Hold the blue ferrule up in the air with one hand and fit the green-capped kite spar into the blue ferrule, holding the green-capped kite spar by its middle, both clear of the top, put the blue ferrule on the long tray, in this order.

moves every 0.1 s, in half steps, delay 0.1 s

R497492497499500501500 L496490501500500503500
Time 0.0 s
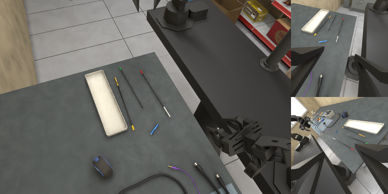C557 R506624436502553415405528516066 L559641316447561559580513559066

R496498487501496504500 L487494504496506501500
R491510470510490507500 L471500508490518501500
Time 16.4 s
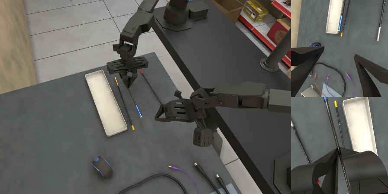C557 R486664367493596473410482460005 L521645325440579512577553536066

R393518477487496524500 L509458475
R406516479487496521500
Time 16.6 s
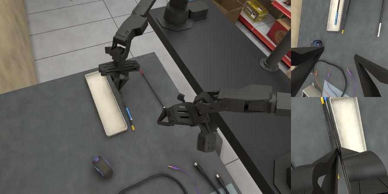C557 R477667366487594470412475460005 L522643321440579512577553536066

R420514479488498517500
R430510481490498515500 L501472499
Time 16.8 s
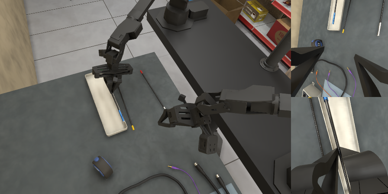C557 R470670365483593468414470459005 L523643321440579512577553536066

R443504483
R455500484493498510500
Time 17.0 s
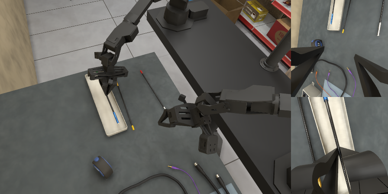C557 R465673364480592466415467459005 L523643321440579512577553536066

R468492486
hold
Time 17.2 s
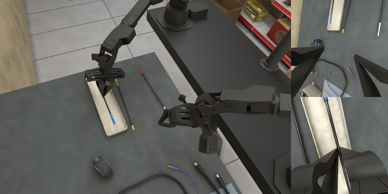C557 R462675364479592466415465459005 L523643321440579512577553536066

hold
hold
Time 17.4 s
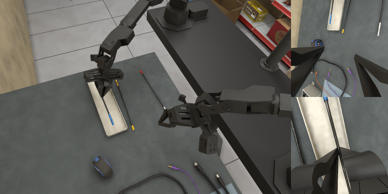C557 R461675364479591466416465459005 L523643321440579512577553536066

hold
R493496496497500503500
R496516498499502501500
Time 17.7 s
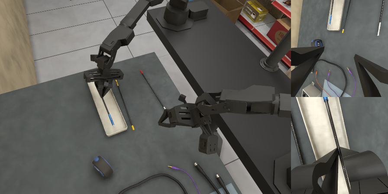C557 R461675364479591465416465459005 L523643321440579512577553536066

R494528500
R496530501500502500500
